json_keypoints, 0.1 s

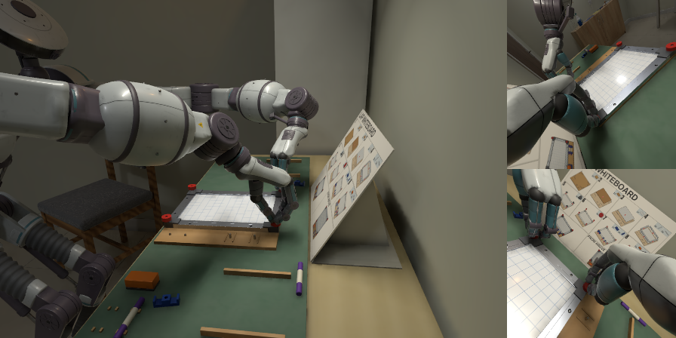R 848 -130 845, 5 2 -100, 96 28 5, 0, tips 20 55 149, 33 75 153, 8 67 149. L 855 82 846, -1 -5 -100, 25 97 -5, 1, tips 28 -50 151, 33 -72 154, 8 -73 154. Base. Camera 933 -871 1242, -16 93 -34, 99 16 -4
{"right": {"points": [841.7, -132.9, 965.2, 838.1, -132.9, 844.9, 857.3, -127.4, 846.0], "thumb": [20.2, 54.8, 149.5], "index": [33.2, 74.8, 152.9], "middle": [7.9, 66.6, 149.3]}, "left": {"points": [855.8, 88.0, 965.9, 857.5, 92.6, 845.5, 852.1, 72.0, 846.5], "thumb": [28.5, -50.4, 150.6], "index": [32.8, -71.6, 153.5], "middle": [8.4, -72.8, 153.5]}, "base": [0.0, 0.0, 0.000]}

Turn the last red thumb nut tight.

{"right": {"points": [843.4, -132.2, 964.1, 839.6, -132.8, 843.8, 858.8, -127.2, 844.8], "thumb": [25.2, 77.3, 138.3], "index": [31.4, 63.9, 148.7], "middle": [7.5, 63.6, 147.8]}, "left": {"points": [857.6, 87.4, 960.8, 858.5, 91.9, 840.5, 851.7, 72.8, 841.4], "thumb": [25.9, -75.7, 138.4], "index": [30.3, -57.0, 147.5], "middle": [7.9, -60.8, 146.9]}}
